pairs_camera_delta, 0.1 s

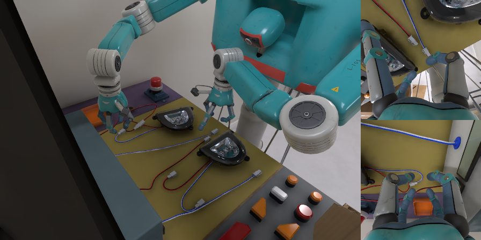R -204 16 674, -4 77 64, -99 -12 8, 38, tips 0 -26 123, 25 0 123, 0 25 123, -25 0 123. L 129 -7 737, -4 78 63, -73 -45 51, 30, tips 0 22 111, 95 0 110, 0 -21 111, -96 0 108. Base. Camera 1403, 3 -78 -63

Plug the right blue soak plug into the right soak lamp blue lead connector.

R: position x=+0 y=+0 z=+0 grip=+1 index index_x=+0 index_y=+0 index_z=+0 middle middle_x=+0 middle_y=+0 middle_z=+0 ring ring_x=-1 ring_y=+0 ring_z=+0 | L: position x=+0 y=+0 z=+0 grip=-1 thumb thumb_x=+0 thumb_y=+0 thumb_z=+0 index index_x=+2 index_y=+0 index_z=-2 middle middle_x=+0 middle_y=+0 middle_z=-1 ring ring_x=+1 ring_y=+0 ring_z=+0 | base forward=+0 left=-1 turn_left=+1.0
